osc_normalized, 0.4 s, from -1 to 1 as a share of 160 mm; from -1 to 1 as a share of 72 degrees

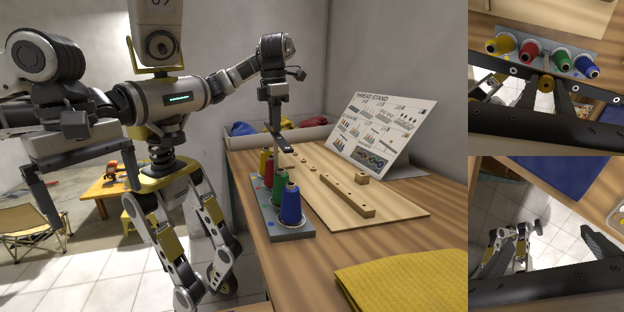R 310 -347 1037, 0 0 -100, 0 -100 0, 110. L 381 112 1051, 0 0 -100, 69 -72 0, 26. Base. Camera 681 -445 1208, -60 72 -35, 79 61 -9

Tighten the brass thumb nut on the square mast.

[0.000, 0.000, 0.000, 0.000, 0.000, 0.000, -1.00, 0.003, -0.002, 0.000, 0.000, 0.001, -0.664, 0.70, 0.000, 0.000, 0.000]
